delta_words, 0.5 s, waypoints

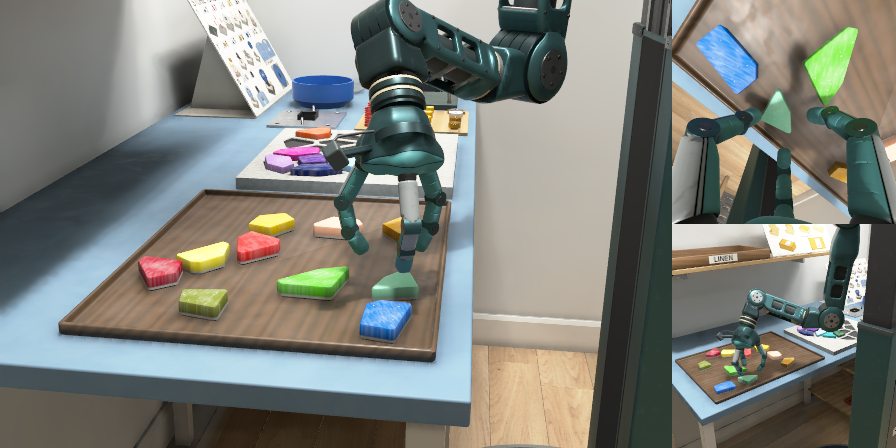R 68 334 908, -1 100 1, -17 -2 98, 62, tips 0 -39 153, 34 20 153, -34 20 153. Base. Camera 395, 0 32 95, 100 0 0

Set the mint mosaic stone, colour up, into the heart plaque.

R right 7 down 3 near 7 tipnear 1 ccw 2 close 1t500500500i500500500m500500500 B501500500
